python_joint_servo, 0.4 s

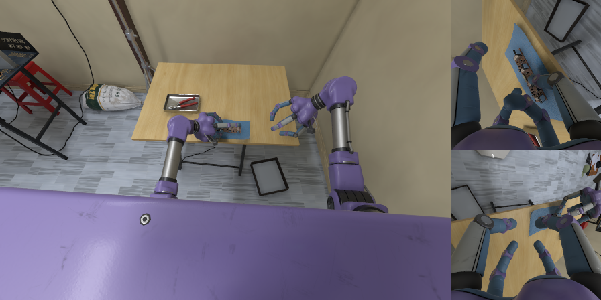R joints 22 14 84 98 -131 11, 595 -208 135, -1 59 -81, 71 58 41, 60, tips 0 -39 179, 40 0 179, 0 40 179, -40 0 179. L joints 3 -6 92 54 -75 11, 623 65 51, 49 -57 -66, -85 -14 -51, 27, tips 0 20 179, 110 0 179, 0 -27 179, 26 0 113. Camera 85 4 791, 48 3 -88, 7 -100 0
right.servo_j([0.381, 0.239, 1.465, 1.712, -2.288, 0.192])
right.gripper.move(0.060)
right.move_thumb(0.000, -0.039, 0.179)
right.move_index(0.040, 0.000, 0.179)
right.move_middle(0.000, 0.040, 0.179)
right.move_ring(-0.040, 0.000, 0.179)
left.servo_j([0.051, -0.106, 1.599, 0.947, -1.316, 0.196])
left.gripper.move(0.027)
left.move_thumb(0.000, 0.020, 0.179)
left.move_index(0.110, 0.000, 0.179)
left.move_middle(0.000, -0.027, 0.179)
left.move_ring(0.026, 0.000, 0.113)

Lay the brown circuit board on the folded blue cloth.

right.move_index(0.039, 0.000, 0.179)
left.servo_j([0.055, -0.025, 1.760, 1.045, -1.479, 0.364])
left.move_index(0.109, 0.000, 0.178)
